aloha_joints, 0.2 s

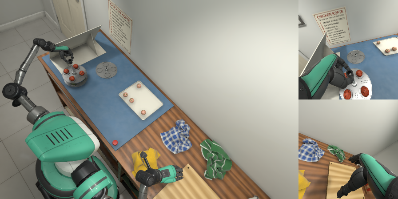R joints 106 98 -49 134 -101 98 -127, 378 -388 304, 21 -11 -97, 88 -41 24, 96, tips 15 -12 123, 21 106 124, 4 106 125, -13 107 122, -28 104 102. L joints 87 107 -58 79 121 -77 -6, 389 596 231, 8 -42 -90, -98 -18 -1, 10, tips 15 -29 125, 15 -62 125, 7 -45 63, -10 -42 56, -22 -42 51. Torso joints 205. Base. Camera 67 -382 1354, 42 31 -85, 74 -66 13
[1.514, 1.861, -1.011, 1.381, 2.107, -1.352, -0.099, 0.10, 0.015, -0.029, 0.125, 0.015, -0.062, 0.125, 0.007, -0.045, 0.063, -0.010, -0.042, 0.056, -0.022, -0.042, 0.051, 1.858, 1.717, -0.859, 2.337, -1.771, 1.706, -2.215, 1.00, 0.015, -0.012, 0.123, 0.021, 0.106, 0.124, 0.004, 0.106, 0.125, -0.013, 0.107, 0.122, -0.028, 0.104, 0.102, 0.205, 0.000, 0.000, 0.000]

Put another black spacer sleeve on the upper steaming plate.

[1.512, 1.876, -1.038, 1.404, 2.122, -1.325, -0.102, 0.00, 0.016, -0.045, 0.120, 0.018, -0.048, 0.121, 0.007, -0.044, 0.063, -0.010, -0.041, 0.057, -0.021, -0.041, 0.051, 1.858, 1.717, -0.858, 2.337, -1.772, 1.707, -2.214, 1.00, 0.015, -0.012, 0.123, 0.021, 0.106, 0.124, 0.004, 0.106, 0.125, -0.013, 0.107, 0.122, -0.028, 0.104, 0.102, 0.205, 0.000, 0.000, 0.000]
